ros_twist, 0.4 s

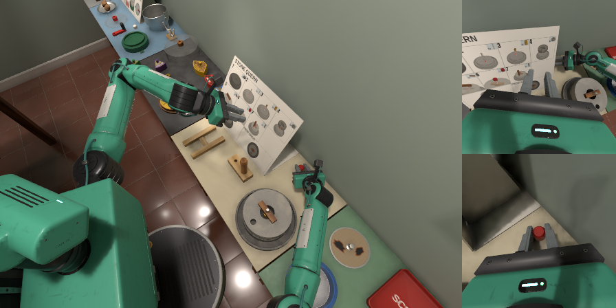R 754 156 19, 21 79 -58, 97 -26 -1, 25. L 548 299 292, 78 -12 -62, -16 -99 0, 24. Base. Camera 393 -179 924, 10 48 -87, 94 -32 -7

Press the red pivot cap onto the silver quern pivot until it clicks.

right_twist: {linear: {x: -0.008, y: -0.003, z: 0.030}, angular: {x: 0.00, y: 0.01, z: -0.01}}
right_gripper: {position: 0.013}
left_twist: {linear: {x: 0.000, y: 0.000, z: 0.000}, angular: {x: 0.00, y: 0.00, z: 0.00}}
left_gripper: {position: 0.024}
cmd_vel: {linear: {x: 0.000, y: 0.000}, angular: {z: 0.000}}
